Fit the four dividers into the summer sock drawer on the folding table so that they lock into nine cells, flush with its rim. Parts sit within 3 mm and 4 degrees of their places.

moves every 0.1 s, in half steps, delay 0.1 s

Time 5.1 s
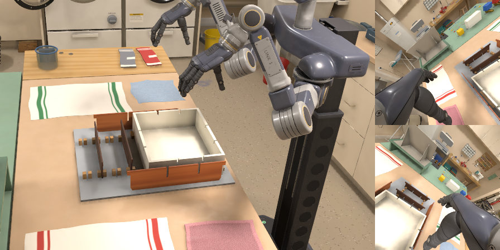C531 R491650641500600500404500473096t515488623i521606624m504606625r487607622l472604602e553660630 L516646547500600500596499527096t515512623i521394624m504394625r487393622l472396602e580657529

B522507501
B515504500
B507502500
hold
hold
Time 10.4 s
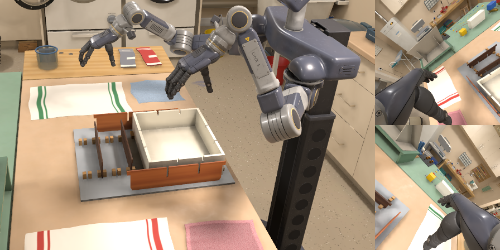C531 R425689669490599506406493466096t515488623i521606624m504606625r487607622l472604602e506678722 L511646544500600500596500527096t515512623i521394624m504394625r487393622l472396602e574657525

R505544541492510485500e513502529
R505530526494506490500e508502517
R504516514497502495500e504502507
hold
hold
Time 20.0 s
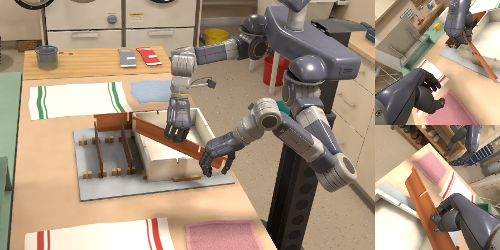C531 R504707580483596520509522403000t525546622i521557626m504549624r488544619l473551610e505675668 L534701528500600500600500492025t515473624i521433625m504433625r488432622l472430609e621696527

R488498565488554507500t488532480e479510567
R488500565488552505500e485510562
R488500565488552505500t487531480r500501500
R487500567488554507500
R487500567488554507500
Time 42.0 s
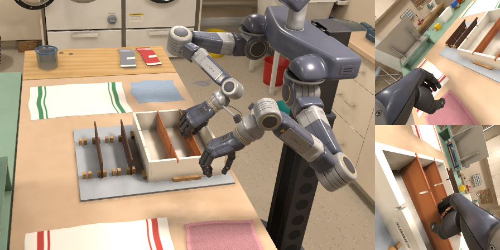C531 R516732625473591532420497440025t515527624i521568625m505566625r487563621l472566610e501662680 L534701528500600500600500492025t515473624i521433625m504433625r488432622l472430609e621696528

R501488502t500500501m499501500
R501468502
R492448500498500499500
R475432493494500498500e499458535
R450440486490498497500e498462551
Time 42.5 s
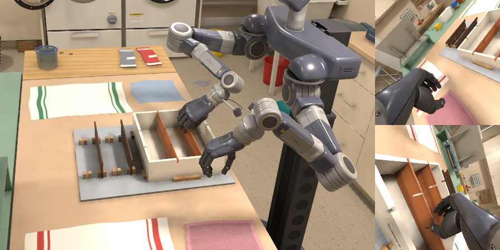C531 R514722624473591530420497440026t515527625i521568625m504567625r487567622l473569610e501656684 L534701528500600500600500492025t515473624i521433625m504433625r488432622l472430609e621696527

R421466478485496496500e496486567
R402486472481496495500e495508569
R397494469481496495500e496516557
R397496469480496497500e499516548
R398496469478496496500e500522535
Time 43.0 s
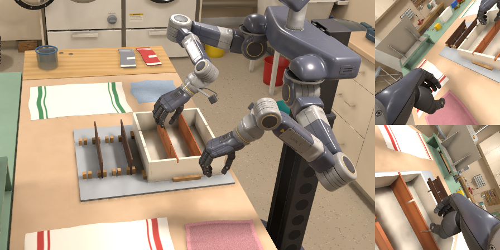C531 R488717615477596515422491439026t515527625i521568625m504567625r487567622l473569610e500656700 L534701528500600500600500492025t515473624i521433625m504433625r488432622l472430609e621696527

R399494468478496496500e499526525
R398494469480496497500e499526512
R408506474483496495500e498530506
R425524479485496496500e497538495
R452536485488498499500e497538495
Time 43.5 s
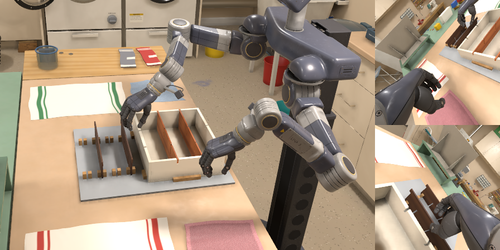C531 R462718606482598498423485438026t515527625i521568625m504567625r487567622l473569610e500664703 L534700528500600500600500492025t515473624i521433625m504433625r488432622l472430609e621696527

R479540492e500530494
R494532498
hold
R503504503
hold
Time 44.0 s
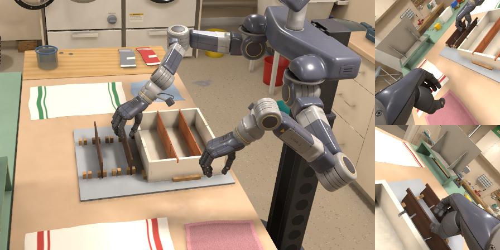C531 R459724605482598495423483438026t515527625i521568625m504567625r487567622l473569610e500668702 L534701528500600500600500492025t515473624i521433625m504433625r488432622l472430609e621696528

R501500502
R501504502t500506500i500495500m500495500r500495500l499495500
R504514501498498499500
R505524504t500506500i500495500m500495500r500495500l500494499
R503532505t500506500i500495500m500495500r500495500l500493499
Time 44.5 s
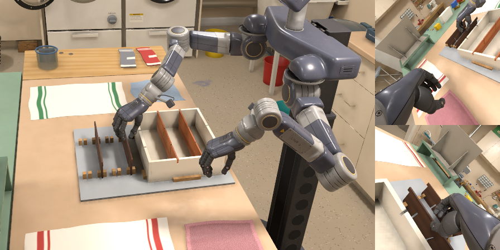C531 R460728605482598495424483438016t515532625i521563625m504563625r487563622l472564609e500670702 L534701528500600500600500492025t515473624i521433625m504433625r488432622l472430609e621696528

R503532503t500505500i500495500m500495500r500495500
R502524501t499505500i500495500m500495500r500495500l500495500
R501514502t499506500i500495500m500495500r500495500l500496500
R501506502t500501500i500499500m500495500r500495500l500496500
Rt500500499m500495500r500495500l500495500
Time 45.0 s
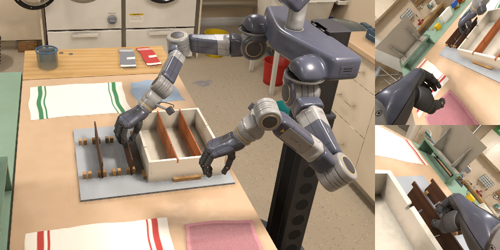C531 R460733605482598495424482438004t515538625i521559626m504555625r487555622l472556609e500674702 L534701528500600500600500492025t515473624i521433625m504433625r488432622l472430609e621696528

Rt500511497i500493498m500498499r500495500
Rt502528488i499484494m500495496
Rt505542477i498476489m501492494
Rt506544473i498473487m501490494
R501486502t505541474i498472486m501489494e499488498
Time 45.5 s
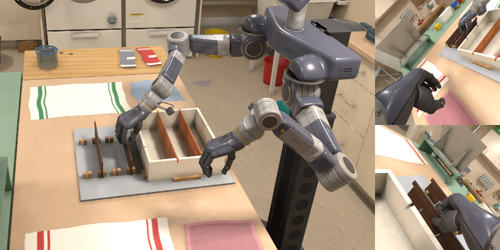C531 R460734605482598495424483438000t517543624i522559626m505553624r487550622l472552609e500674702 L534701528500600500600500492025t515473624i521433625m504433625r488432622l472430609e621696528

R501468502t504540475e498474501
R505450504
R512436508t503539476i499471486
R521420514500498500500
R531410521500496500500e504446522
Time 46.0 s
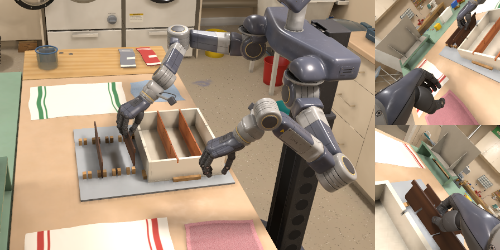C531 R462719606482598495424482437000t517543624i521558626m506554625r487550622l472552609e500666705 L534701528500600500600500492025t515473624i521433625m504433625r488432622l472430609e621696527

R541418526500484500500m499487493r501494497
R550444531500466500500
R551472533500452500500
R547490532500446500500
R546500529501444498500e518516555
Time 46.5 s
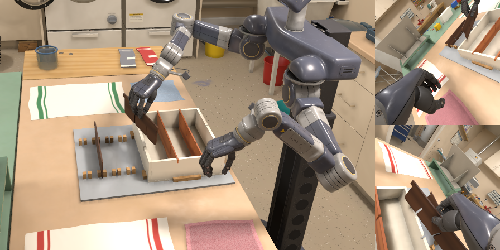C531 R475706614484598489449482416000t517543624i521558626m502553624r488549621l472552609e504661720 L534700528500600500600500492025t515473624i521433625m504433625r488432622l472430609e621696527

R546500528501442498500t502539476r501497498
R546500528498442499500
R548500528498442499500
R548502530500444500500
R546502529500444500500e507542506
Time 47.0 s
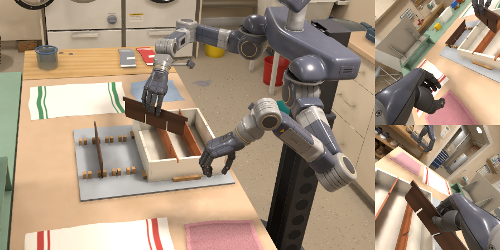C531 R488707621492598482500482402000t517543624i521558626m502553624r488549621l472552609e508672730 L534700528500600500600500492025t515473624i521433625m504433625r488432622l472430609e621696527

R546502529500442500500t501539476i498471485e503534497
R546502528501442498500
R544502527501444498500
R543500525500448500500
R536500520502456501500e492504483
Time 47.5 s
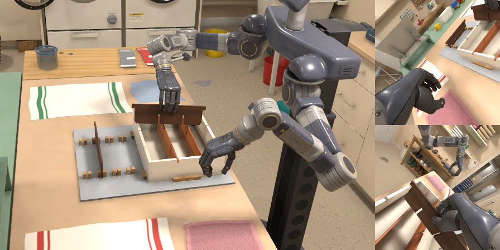C531 R500707628502598480549482415000t517543624i521558626m502553624r488549621l472552609e509680728 L534701528500600500600500492025t515473624i521433625m504433625r488432622l472430609e621696527

R527502516502468501500t500538476m503488493
R516500511500482500500
R507500506
hold
hold
Rt502537477
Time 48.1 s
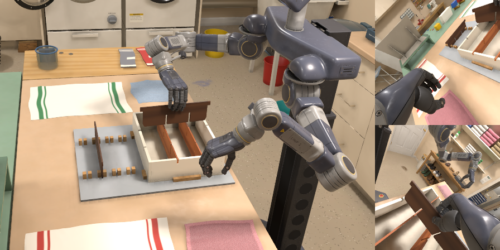C531 R504707630505598481562482424000t517543624i521558626m503553624r488549621l472552609e508680727 L534700528500600500600500492025t515473624i521433625m504433625r488432622l472430609e621696527

hold
Rt501538477
hold
Rt500538477
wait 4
R501510504502506501500
R499522504502512499500
R499530504501510498500
R499532502500506500500
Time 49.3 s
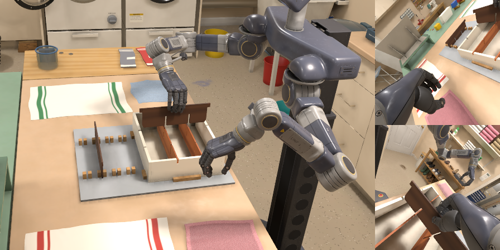C531 R503711630505598482558483420000t517543624i521558626m503553624r488549621l472552609e509682728 L534701528500600500600500492025t515473624i521433625m504433625r488432622l472430609e621696527

R501532502e505512504
R501532502500500500500e504512501
R501530502e504512501
R501526502
R501514502
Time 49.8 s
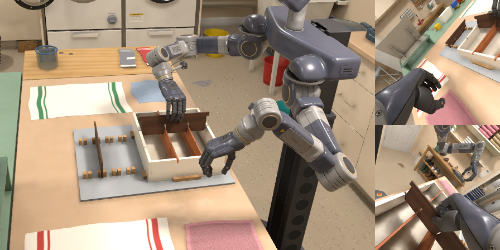C531 R503720630505598482557483419000t517543624i521558626m503553624r488549621l472552609e510686729 L534701528500600500600500492025t515473624i521433625m504433625r488432622l472430609e621696527

hold
hold
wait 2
R501508502
R501518502
R502524501
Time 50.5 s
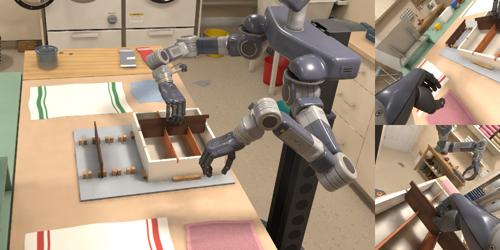C531 R503722630505598482557483419000t517543624i521558626m503553624r488549621l472552609e511688729 L534701528500600500600500492025t515473624i521433625m504433625r488432622l472430609e621696527

R502526501
R501526502
R501524502
R501522502
R501518502
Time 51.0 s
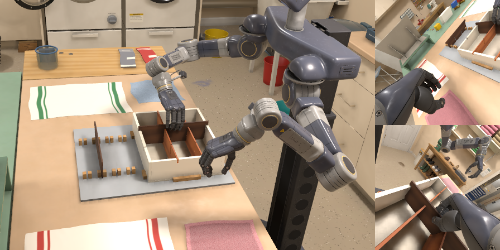C531 R503729630505598482556483419000t517543624i521558626m503553624r488549621l472552609e512692729 L534700528500600500600500492025t515473624i521433625m504433625r488432622l472430609e621696527

R501514502
R503514503t503537478e499500498
R501514502
Rt502538477
Rt501538477
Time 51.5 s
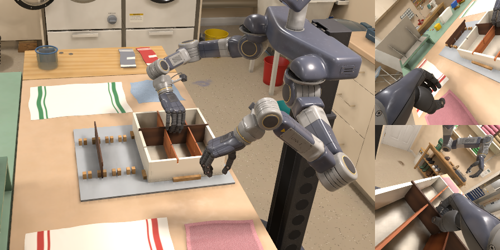C531 R503731630503598481557482420000t517543624i521558626m503553624r488549621l471552608e513692729 L535700528500600500600500492025t515473624i521433625m504433625r488432622l472430609e621696527

Rt500538477
Rt499538477
R501512502505500495500
R499512502506500493500
hold
hold
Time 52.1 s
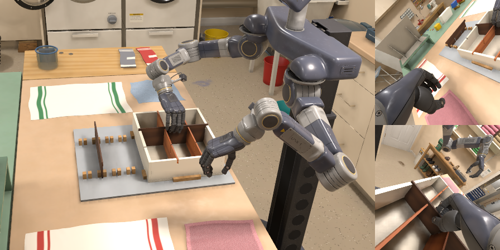C531 R503731630504598481557482420000t517543624i521558626m503553624r488549621l472552608e512692729 L535700528500600500600500492025t515473624i521433625m504433625r488432622l472430609e621696527

hold
R501514502507502496500
hold
hold
Rt502537478l498509501
Rl498515503
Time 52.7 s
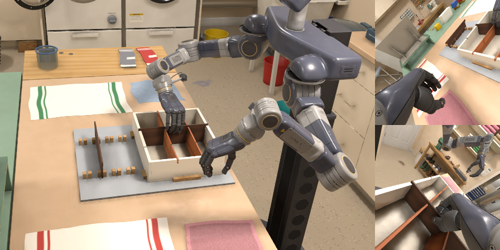C531 R503731630504598482556484419000t517543624i521558626m503553624r488549621l472552608e512691729 L535700528500600500600500492025t515473624i521433625m504433625r488432622l472430609e621696527

Rl498516503
R502512501t500538477l499517502
R502512501505498495500l501517501
Rt499538477l502517499
Rl501509500
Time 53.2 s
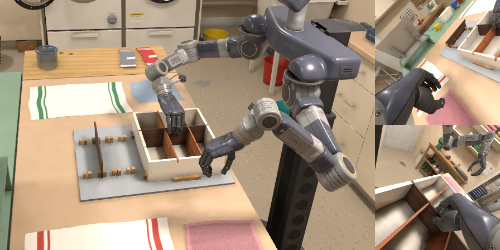C531 R503732630506599484556484419000t517543624i521558626m503553624r488549621l471577611e512692728 L534701528500600500600500492025t515473624i521433625m504433625r488432622l472430609e621696527

Rt498538477l499505500
Rl498503500
hold
hold
Rt501520491i499485494m501494497r500498499 L486502515499500502500
Rt500501500i500499500m500499500r500500501l501499500 L467504530
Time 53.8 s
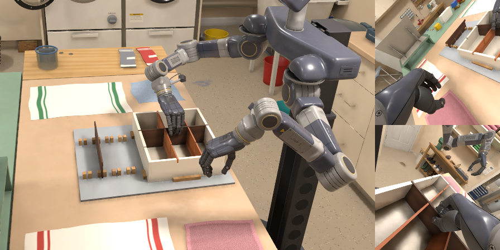C531 R503732630506599485556484419000t517542624i521558626m503553624r488549621l470584610e512691728 L533701529500600500600500492025t515473624i521433625m504433625r488432622l472430609e620696527

Rt500499500i500502500m500502500r500502500l501500500 L446506545499500502500
R501502502t499498500i500503500m500503500r500503500l500501500 L432508556497500503500e447494487
Rt499497499i500503499m500504499r500504499l500503500 L424510564496502505500e441492490
Rt499491499i500507499m500508500r500511500l501506499 L421510567498502506500e431494493
Rt499486500i500510500m500511501r500511500l501511496 L418512569498500506500e424494495
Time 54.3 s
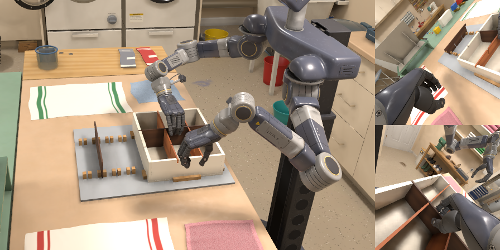C531 R503733630506599485556484419008t516537624i521563626m502558624r488555620l470587610e512691728 L514703544497600499600503491025t515473624i521433625m504433625r488432622l472430609e605695525

R502496501t499489500i500506500m501509501r500511501l502509497 L419512567498500506500e421494501
R502478501i500501500r500508501l501505498 L419510567498500506500e417492506
R501460502l501500500 L421510567498500506500e418492510
R499440512500504500500l501497501 L421512567498502506500e418492517
R495426526500510500500i500499500l501495502 L420510565498502506500e419492523
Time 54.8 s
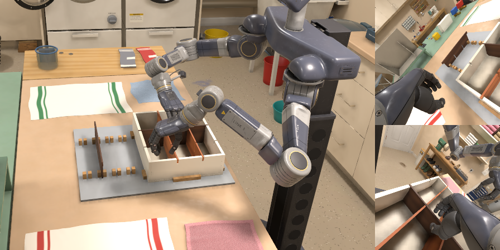C531 R502725631506599485555484418026t516527624i521568626m503567625r488567622l472593608e511688729 L491707562493600497599507491025t515473624i521433625m504433625r488432622l472430609e582692527

R489438555500520500500l500496501 L421510565498500506500e417488529
R481460584500530500500l500495501 L421510567498500506500
R479468596500534500500l500494500e558490581 L420510569498500506500
R481472598500534500500l500492500e564486576 L421512567498502506500
R479472596502534501500l499497499e568490569 L420512565498502506500
